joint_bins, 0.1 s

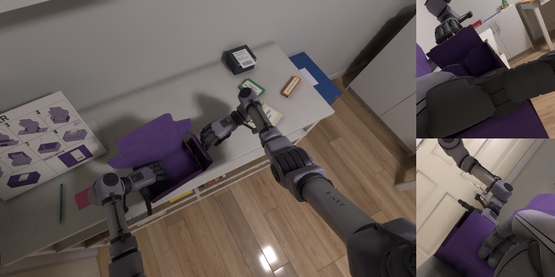R joints 36 12 43 76 -101 -105, 504 -177 888, -6 53 -84, -10 84 54, 42, tips 15 19 124, 23 77 126, 5 74 125, -13 75 122, -34 76 109. L joints 15 -3 75 47 -84 -79, 465 88 826, -5 -24 -97, -20 95 -23, 73, tips 120 4 40, 24 -84 124, 5 -84 121, -14 -83 119, -42 -112 96. Torso joints 651. Base. Camera 215 -25 1662, 38 -18 -91, -42 -91 0

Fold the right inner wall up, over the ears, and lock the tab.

129 126 123 132 129 125 99 128 123 129 128 130 129 128 129 128 128 128 128 128 128 128 128 128 128 128 128 128 192 128 128 128 128 128 128 128 128 128 128 128 128 128 128 128 128 128 128 128
